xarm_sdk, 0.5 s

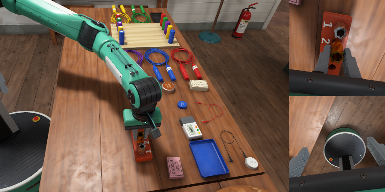R 578 3 337, 0 0 -100, 0 -100 0, 110. L 771 320 76, 0 0 -100, -61 -79 0, 24. Camera 1003 20 658, -43 55 -71, 74 67 8
right.set_servo_cartesian([578.4, 3.0, 337.1, 179.9, 0.1, 0.0])
right.set_gripper_position(850)
left.set_servo_cartesian([771.0, 320.5, 76.1, -179.9, -0.1, -37.4])
left.set_gripper_position(188)

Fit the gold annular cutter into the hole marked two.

right.set_servo_cartesian([578.3, 3.2, 337.0, 179.9, 0.1, 0.0])
left.set_servo_cartesian([770.9, 320.4, 59.1, -179.8, -0.1, -37.4])
left.set_gripper_position(0)
